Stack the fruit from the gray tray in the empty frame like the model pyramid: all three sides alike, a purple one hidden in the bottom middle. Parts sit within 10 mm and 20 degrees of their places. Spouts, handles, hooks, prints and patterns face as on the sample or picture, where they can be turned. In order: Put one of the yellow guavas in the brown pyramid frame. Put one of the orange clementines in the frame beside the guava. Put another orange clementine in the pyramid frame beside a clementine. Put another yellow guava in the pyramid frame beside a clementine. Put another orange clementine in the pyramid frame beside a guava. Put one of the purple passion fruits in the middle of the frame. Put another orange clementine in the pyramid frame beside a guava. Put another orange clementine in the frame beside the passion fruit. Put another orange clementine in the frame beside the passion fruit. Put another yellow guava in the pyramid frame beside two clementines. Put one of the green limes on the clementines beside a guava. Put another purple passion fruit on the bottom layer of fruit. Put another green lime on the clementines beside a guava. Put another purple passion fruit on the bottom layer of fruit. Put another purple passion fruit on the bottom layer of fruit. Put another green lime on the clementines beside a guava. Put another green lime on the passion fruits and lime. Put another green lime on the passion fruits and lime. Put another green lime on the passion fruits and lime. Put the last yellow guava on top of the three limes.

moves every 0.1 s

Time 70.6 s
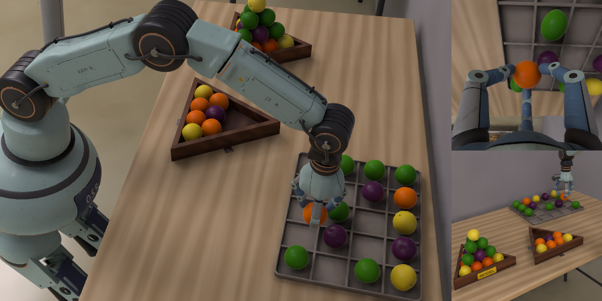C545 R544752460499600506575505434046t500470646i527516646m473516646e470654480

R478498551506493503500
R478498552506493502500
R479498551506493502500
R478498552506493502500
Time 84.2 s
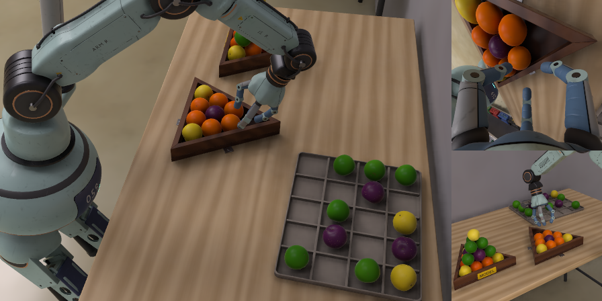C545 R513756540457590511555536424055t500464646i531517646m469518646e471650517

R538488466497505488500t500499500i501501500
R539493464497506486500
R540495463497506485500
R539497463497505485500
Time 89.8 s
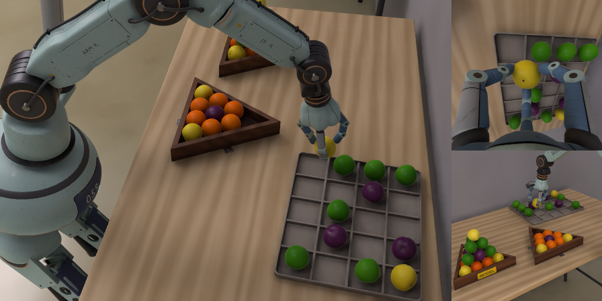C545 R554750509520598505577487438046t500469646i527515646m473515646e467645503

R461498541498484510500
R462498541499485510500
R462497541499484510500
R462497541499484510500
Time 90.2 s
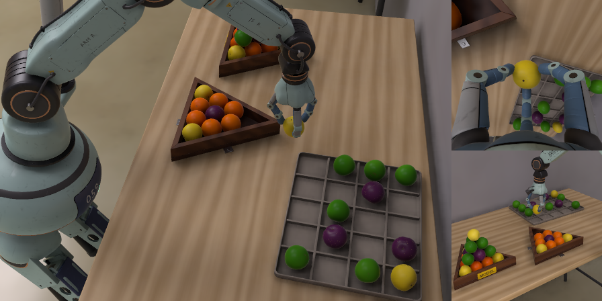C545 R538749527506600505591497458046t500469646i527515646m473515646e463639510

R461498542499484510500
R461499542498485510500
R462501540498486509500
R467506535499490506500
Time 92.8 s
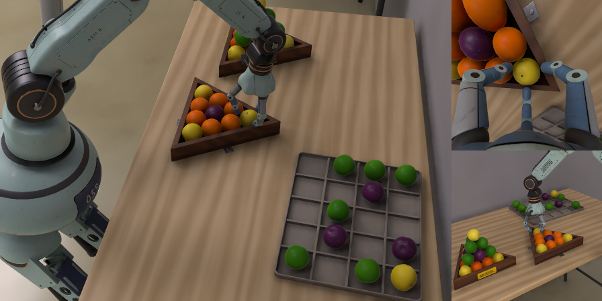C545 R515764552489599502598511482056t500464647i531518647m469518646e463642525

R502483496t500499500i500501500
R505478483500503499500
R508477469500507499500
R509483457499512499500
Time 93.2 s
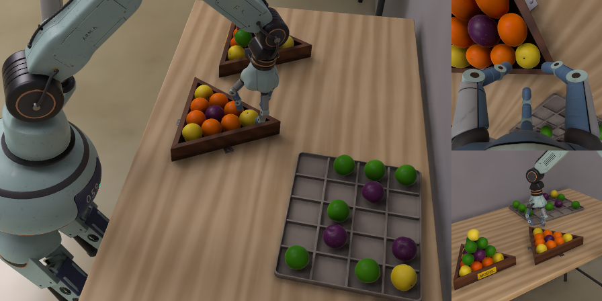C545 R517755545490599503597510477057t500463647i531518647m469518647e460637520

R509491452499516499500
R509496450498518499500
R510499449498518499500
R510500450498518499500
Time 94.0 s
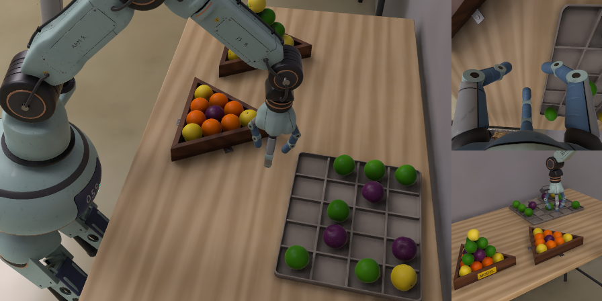C545 R525752501495600503572506431057t500463647i531519647m469518647e459636500

R509500449498519498500
R509499450498519499500
R510500449498519499500
R510500451498518498500
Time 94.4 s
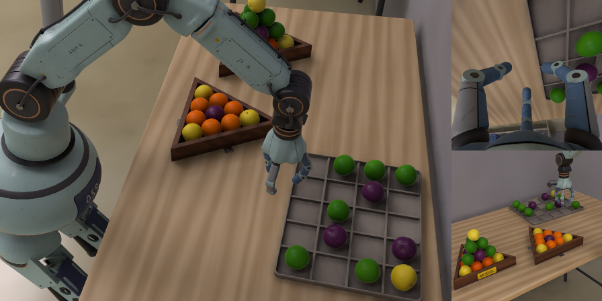C545 R528752478497600502549503413057t500463647i531519647m469518647e460638491

R509500451498518498500
R509500450498518499500
R510501450498518499500
R510505451498516499500
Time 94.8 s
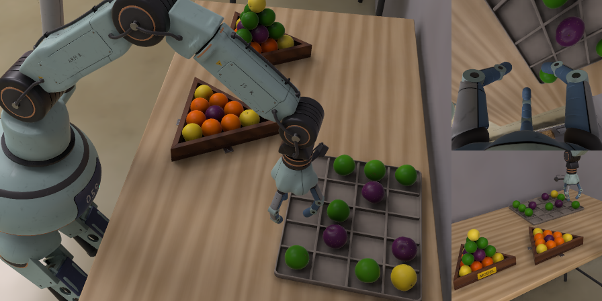C545 R532752456500600501523501403057t500463647i531519647m469518647e462644482

R509509453498513499500
R506516465499508499500
R504519481499503499500
R502513493
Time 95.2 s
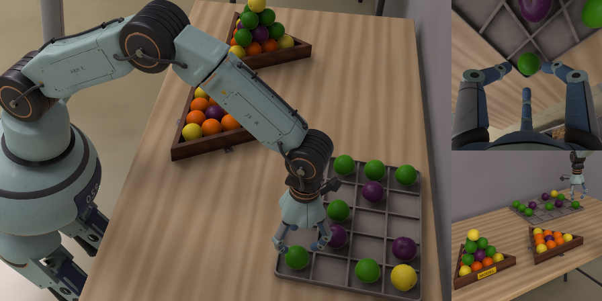C545 R534758441501600499510499401057t500463647i531519647m469518647e466652474

hold
hold
hold
hold
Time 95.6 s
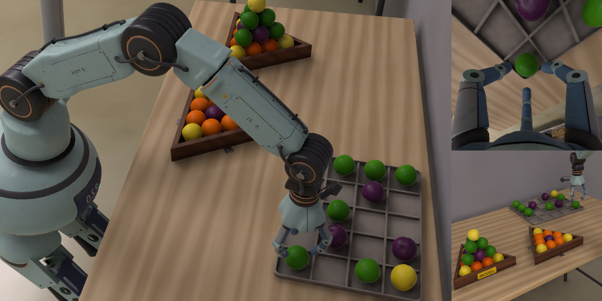C545 R535759441501600499510499401057t500463647i531519647m469518647e466652474

R500507500
R501514500
R501518500
R500518500
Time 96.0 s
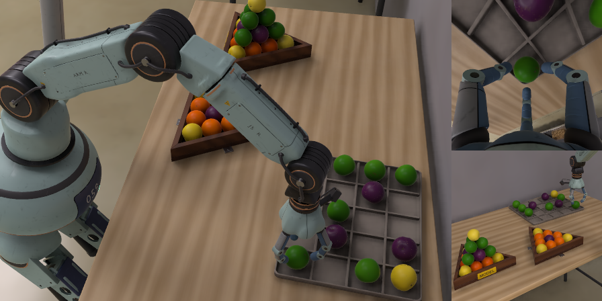C545 R535765441501600499511499401057t500463647i531519647m469518647e468655473

R500515500
R500511500t500505500i496497500m505497500
R500506500
Rt500505500i496497500
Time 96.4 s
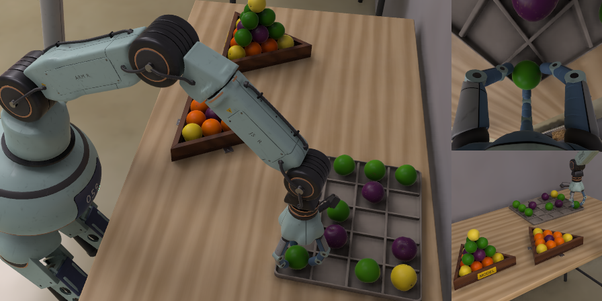C545 R535769441501600499511499401051t500467647i529517647m471516647e469658472

R500501500t500501500i499499500
Rt500504499i494497498m506497498
Rt500508497i490494496m510494496
Rt500510497i488493496m512493496
Rt500509497
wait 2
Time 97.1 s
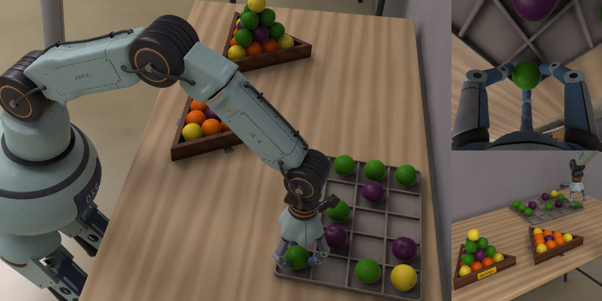C545 R535770441501600499511499401047t500468646i528516646m473516646e469658472

R500498500
R500495500
R500490500
R499485502
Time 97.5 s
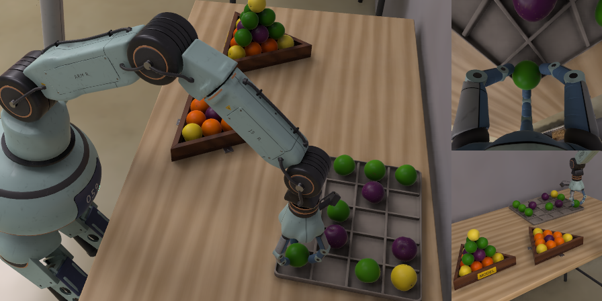C545 R535767441501600499511499401047t500468646i527516646m473516646e468657473

R497480507
R494477515
R490478526
R486481536
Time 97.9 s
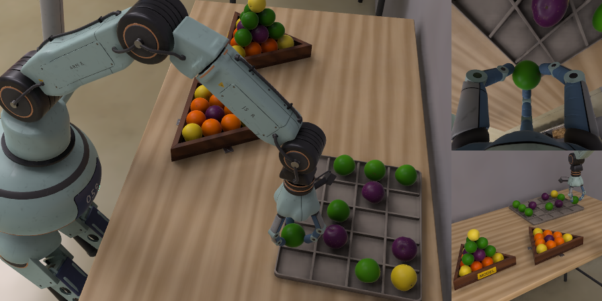C545 R532757449501600499510498401047t500468646i527516646m473516646e464648477

R482486543501500501500
R481490547
R480491550
R480492550
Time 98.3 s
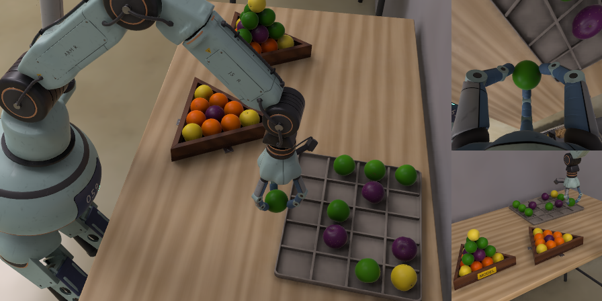C545 R524753470501600499511499401047t500468646i527516646m473516646e458637487

R480492550
R480493550
R481493549
R481492549
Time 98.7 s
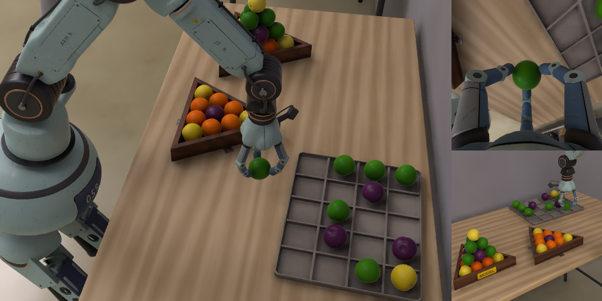C545 R516750492501600499511499401047t500468646i527516646m473516646e451629497

R480492549
R480493550
R480493550
R480492550
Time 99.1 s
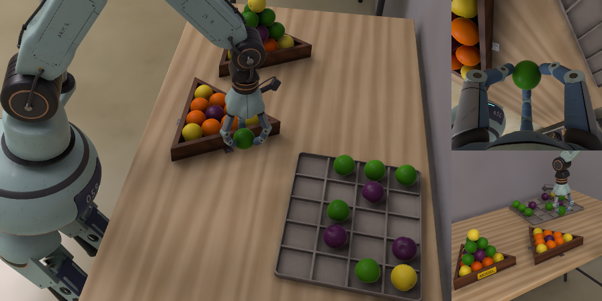C545 R508747514501600499511499401047t500468646i527516646m473516646e445624505

R480492549
R480493549
R481493550
R481493549
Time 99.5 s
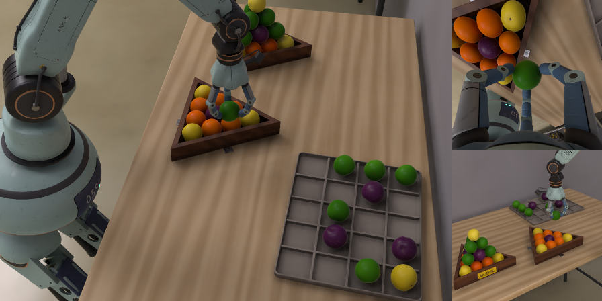C545 R500743537501600499511499401047t500468646i527516646m473516646e440621512

R480493550
R480493549
R480494549
R481496548
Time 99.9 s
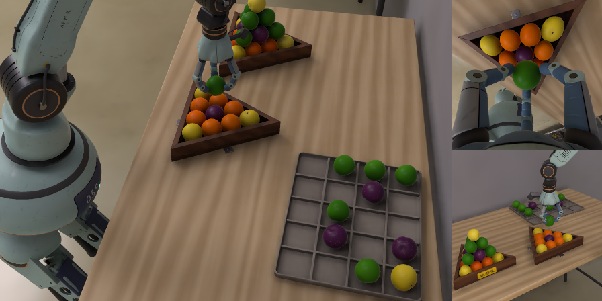C545 R491741558501600500511499401047t500468646i527516646m473516646e437620520

R484502542
R486507535
R491512522
R496514509
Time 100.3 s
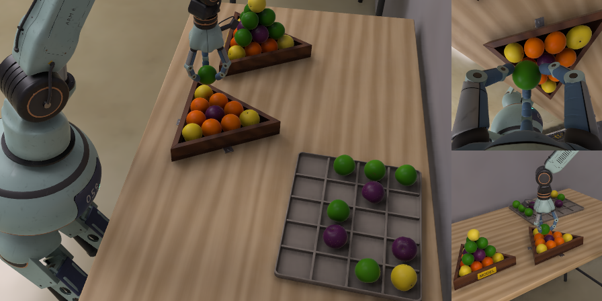C545 R486744571501600500511500401047t500468646i527516646m473516646e438623527

R500509502
hold
hold
hold
hold
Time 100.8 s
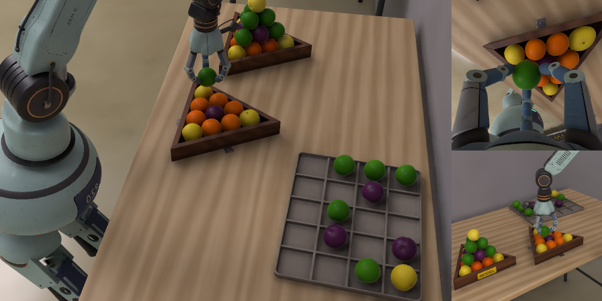C545 R486746572501600500511500401047t500468646i527516646m473516646e439624528

R500507500
R500514500
R500517500
R499517500i490494497m510493496
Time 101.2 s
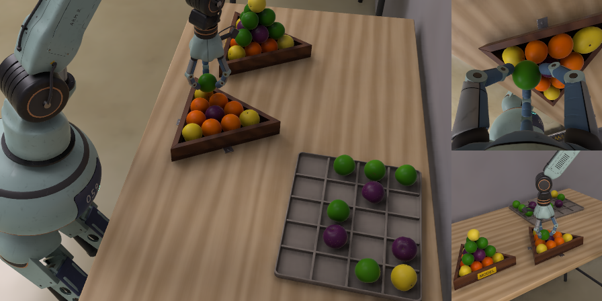C545 R486752572501600500511500401047t500468646i527516646m473516646e441626530

R500514500
R500510500t500506498i492496497m508495497
R500506500t500502499i497499499m503498499
Rt500499500i501501500m499501500
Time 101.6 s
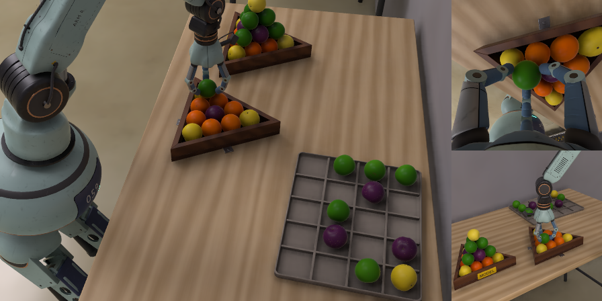C545 R486756572501600500511500401049t500467646i528516646m472516646e444628532

R500500500t500497500i503502500m497502500
Rt500497500
hold
Rm498501500
R500499500i501500500
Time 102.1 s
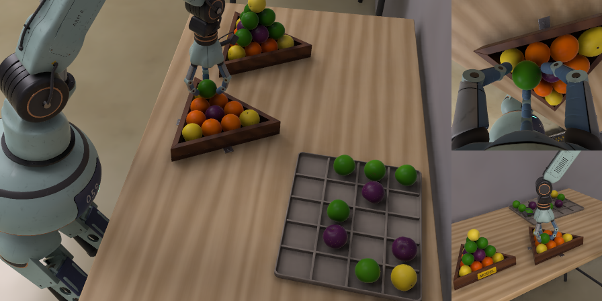C545 R486756572501600500511500401055t500464646i531518646m469517646e444628532

R500492500m499501500
R501482498
R507474489
R514471479
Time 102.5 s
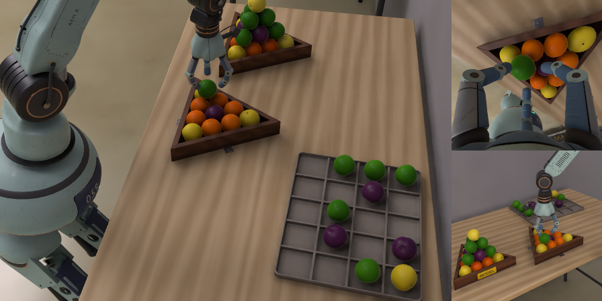C545 R488747569501600501511500401056t500464646i531518646m469518646e441625528

R521478467
R526488459
R529497456500499500500
R530502455
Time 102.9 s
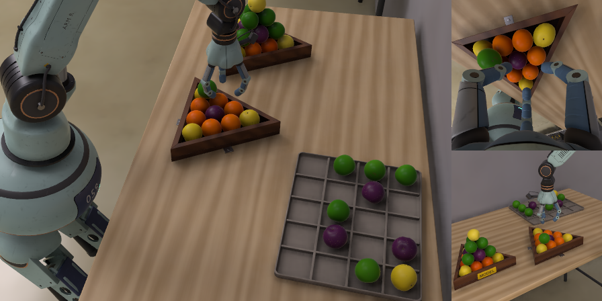C545 R499743551501600501511501401056t500464646i531518646m469518646e440622519

R529505455
R529505454499499500500
R530504455
R529504456
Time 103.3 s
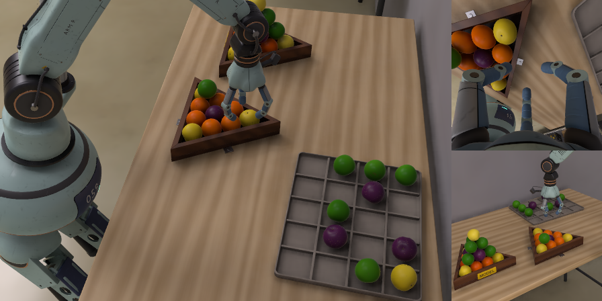C545 R512745530500600501512501401056t500464646i531518646m469518646e446625513

R529505455
R529504455499499499500
R529504455
R529504456
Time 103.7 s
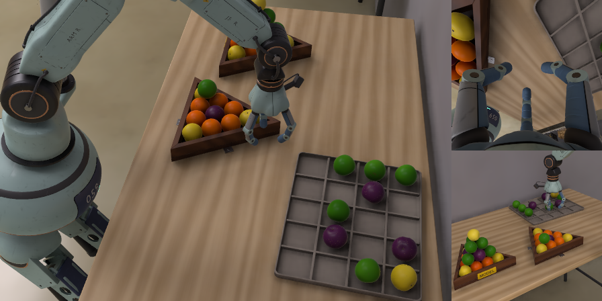C545 R524746510500600500513500401056t500464646i531518646m469518646e453630506

R529505455500499500500
R529505455
R529505456499499499500
R529504455
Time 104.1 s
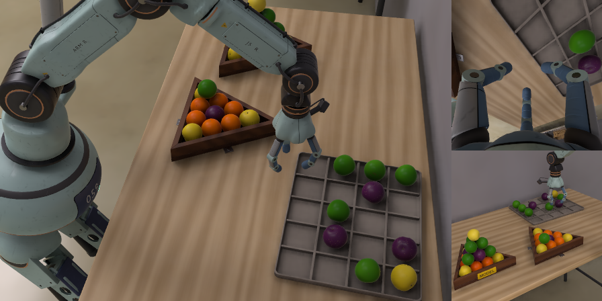C545 R536749490500600500515500401056t500464646i531518646m469518646e461638498

R529504456
R529505455
R529505455500499500500
R529506455
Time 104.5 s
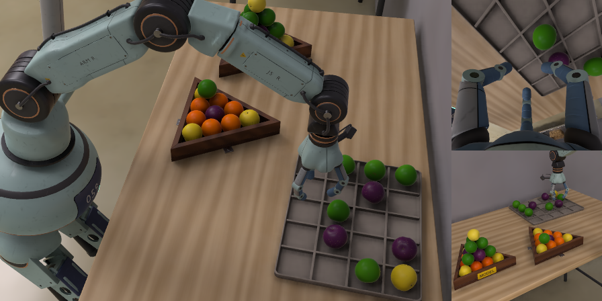C545 R548750470500600500515500401056t500464646i531518646m469518646e469650489

R528510457499499499500
R526514460
R519519472
R511521484
